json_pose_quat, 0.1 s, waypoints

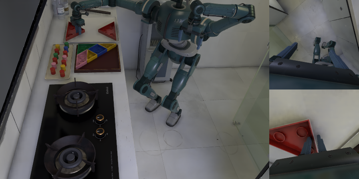R 375 -635 28, 0 0 -100, 0 100 0, 21. L 329 256 294, 0 0 -100, 0 -100 0, 110. Base. Camera 1493 732 1021, -60 -43 -67, -62 78 6
{"right": {"position": [0.375, -0.635, 0.028], "rotation": [0.002, -0.002, -1.000, 0.001], "gripper": 0.021}, "left": {"position": [0.329, 0.256, 0.294], "rotation": [0.000, -1.000, 0.000, 0.000], "gripper": 0.110}, "base": [0.000, 0.000, 0.000]}

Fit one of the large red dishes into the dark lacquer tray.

{"right": {"rotation": [0.001, -0.001, -1.000, 0.001], "gripper": 0.000}}
